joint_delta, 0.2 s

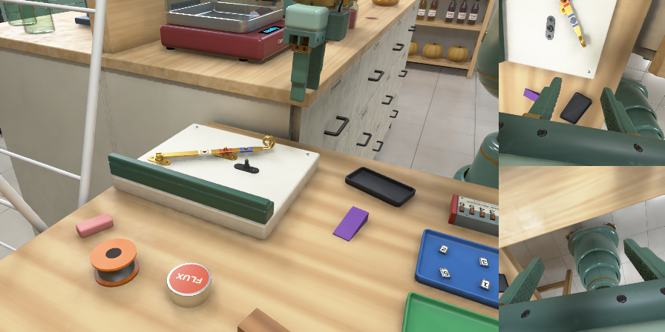R joints 113 6 -109 96 -97 86 -121, 411 23 261, 0 0 -100, 0 -100 0, 110. L joints 2 77 -7 114 105 -103 62, 355 451 153, 3 1 -100, 8 -100 -1, 55. Torso joints 380. Camera 123 1000 350, 45 -74 -50, -85 -53 2

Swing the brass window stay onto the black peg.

R501501501502500500501500 L513474479497439517577500
